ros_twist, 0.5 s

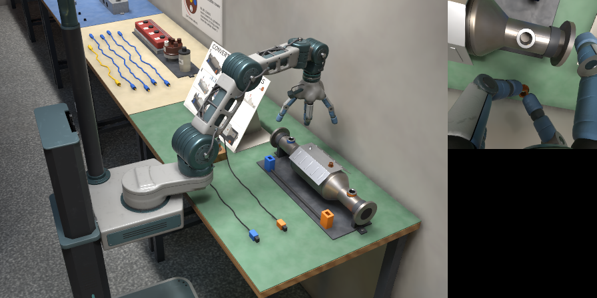R 677 62 167, 0 0 -100, 47 88 1, 8, tips 0 -13 157, 98 0 156, 0 14 157, -97 0 156. Base. Camera -210 -1246 1118, 33 75 -57, 92 -40 0

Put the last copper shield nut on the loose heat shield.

twist: {linear: {x: -0.054, y: -0.089, z: 0.015}, angular: {x: 0.00, y: 0.01, z: 1.69}}
gripper: {position: 0.000}
thumb: {thumb_x: 0.000, thumb_y: 0.000, thumb_z: 0.000}
index: {index_x: 0.000, index_y: 0.000, index_z: 0.000}
middle: {middle_x: 0.000, middle_y: 0.000, middle_z: 0.000}
ring: {ring_x: 0.000, ring_y: 0.000, ring_z: 0.000}
cmd_vel: {linear: {x: 0.000, y: 0.000}, angular: {z: 0.000}}
